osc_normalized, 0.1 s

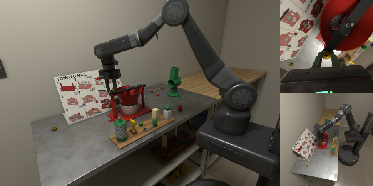R 617 270 192, 0 0 -100, -85 -52 0, 28. Base. Camera -53 730 475, 65 -67 -36, -73 -68 -4

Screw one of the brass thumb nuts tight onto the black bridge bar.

[0.000, 0.000, 0.000, 0.005, -0.007, -0.329, 1.00, 0.000, 0.000, 0.000]
